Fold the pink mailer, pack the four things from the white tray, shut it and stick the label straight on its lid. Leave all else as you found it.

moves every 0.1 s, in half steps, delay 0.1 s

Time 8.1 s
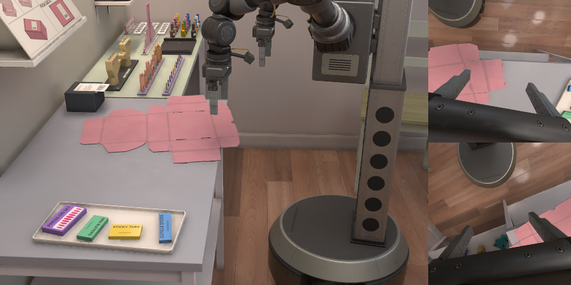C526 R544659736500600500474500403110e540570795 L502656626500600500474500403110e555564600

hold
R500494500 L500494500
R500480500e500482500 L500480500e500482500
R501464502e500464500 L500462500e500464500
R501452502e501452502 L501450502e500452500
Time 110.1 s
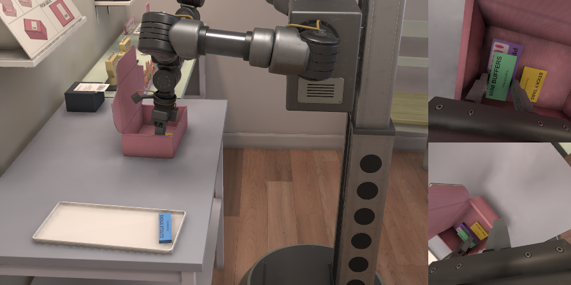C526 R463665703475596486556526579000e506582766 L455689644483598503515499599047e467588589

L501410487
L499434464
L494460433
L492482410e503480414
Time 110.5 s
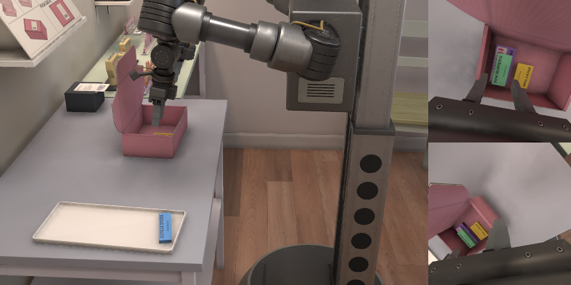C526 R463665703474596486556526579000e506582766 L454673638483598503515500599047e468578579

L495494396e506486402
L498500394500508500500e511492394
L504504399500520500500e515500394
L507504407500530500500e521500399
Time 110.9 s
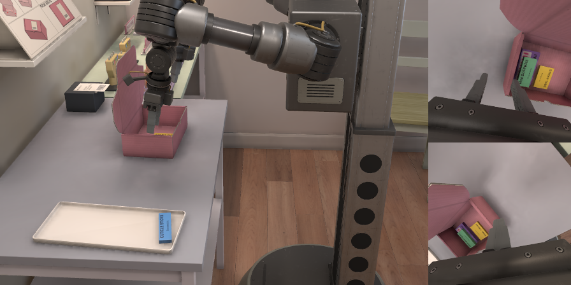C526 R463665703474596486556526579000e506582766 L454671617483598504519499598047e470576557

L511504411499538498500e526506398
L512504413499542498500e531510399
L515506411500542500500e540508398
L516506408500542500500
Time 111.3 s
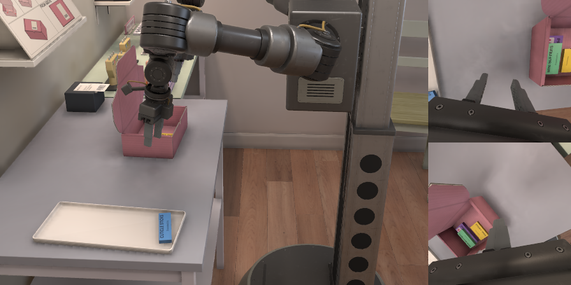C526 R463665703474596486556526579000e506582766 L456672598485598508545499589047e477578536

L516506408500542500500
L516506408500542500500
L517506407500542500500
L517506410500542500500
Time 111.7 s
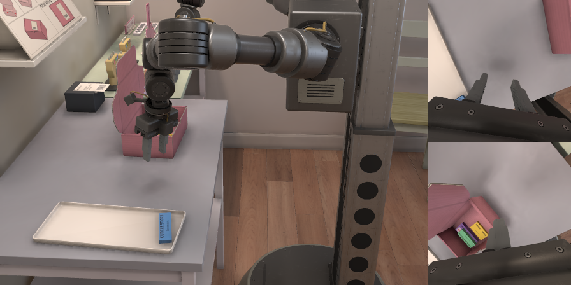C526 R463665703474596486556526579000e506582766 L459674578488598513570499571047e489581515

L517506410500542500500
L516506408497542500500e565530432
L516506408497542500500
L516506408500542500500
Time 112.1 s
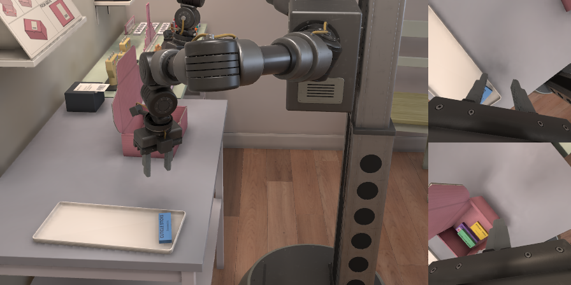C526 R463665703474596486556526579000e506582766 L463675557493598516590499544047e503587500

L517506407500542500500
L519506406500544500500
L517506410498542501500
L510504439498528501500
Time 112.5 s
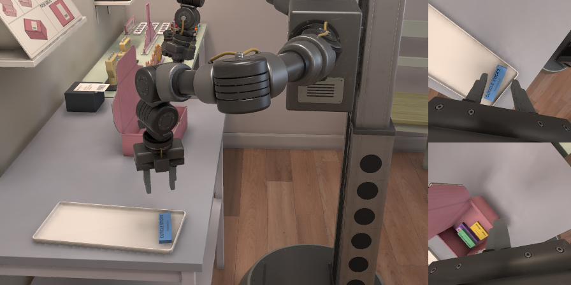C526 R463665703474596486556526579000e506582766 L466676539497598518598499518047e516592491

L504502475499512498500
hold
hold
hold
